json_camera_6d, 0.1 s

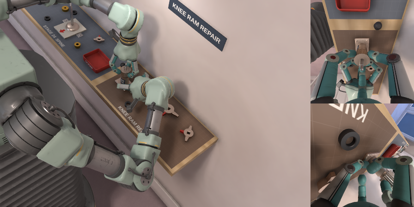R -95 -57 1281, -47 -5 88, -32 -92 -22, 17, tips 0 11 140, 16 10 109, -16 9 109. L -110 -123 1241, -12 61 79, 33 -72 61, 32, tips 0 24 145, 22 -12 146, -21 -11 145. Base. Camera 1814, 12 -61 -79
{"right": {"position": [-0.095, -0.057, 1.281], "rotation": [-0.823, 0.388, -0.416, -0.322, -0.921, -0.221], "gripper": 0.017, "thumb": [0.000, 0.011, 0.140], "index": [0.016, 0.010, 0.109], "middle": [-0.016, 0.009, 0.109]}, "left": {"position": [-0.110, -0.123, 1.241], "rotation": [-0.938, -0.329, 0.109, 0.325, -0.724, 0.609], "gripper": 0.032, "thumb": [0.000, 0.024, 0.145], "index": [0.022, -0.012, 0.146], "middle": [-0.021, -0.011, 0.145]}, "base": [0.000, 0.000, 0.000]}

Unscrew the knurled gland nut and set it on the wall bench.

{"right": {"position": [-0.098, -0.044, 1.297], "rotation": [-0.821, 0.380, -0.425, -0.329, -0.925, -0.191], "gripper": 0.033, "thumb": [0.000, -0.036, 0.157], "index": [0.017, 0.010, 0.109], "middle": [-0.017, 0.009, 0.109]}, "left": {"position": [-0.109, -0.124, 1.241], "rotation": [-0.955, 0.145, -0.260, -0.271, -0.783, 0.560], "gripper": 0.017, "thumb": [0.000, 0.008, 0.138], "index": [0.000, -0.001, 0.134], "middle": [-0.001, -0.001, 0.135]}, "base": [0.000, 0.000, 0.000]}
